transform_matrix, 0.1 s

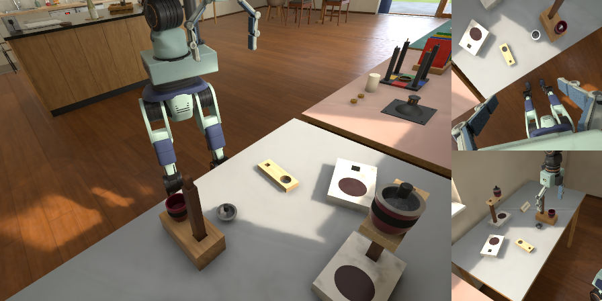R 456 47 1162, 0 0 -100, 0 -100 0, 138. Base. Camera 1033 -201 1342, -74 29 -61, 41 91 -7
matrix: 1.000 0.000 0.000 0.456 0.000 -1.000 0.000 0.047 0.000 0.000 -1.000 1.162; gripper: 0.138
base: 0.000 0.000 0.000

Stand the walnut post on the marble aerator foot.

stay
